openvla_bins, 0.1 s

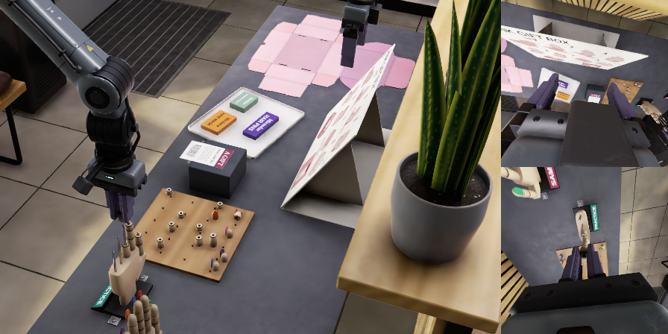R -245 86 1346, -3 77 64, -94 -24 25, 15. L 229 -260 1575, -3 77 63, -35 58 -73, 94. Base. Camera 1163, 3 -77 -63

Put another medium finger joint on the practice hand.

128 128 127 128 128 128 0 128 128 128 128 128 128 255 128 128 128
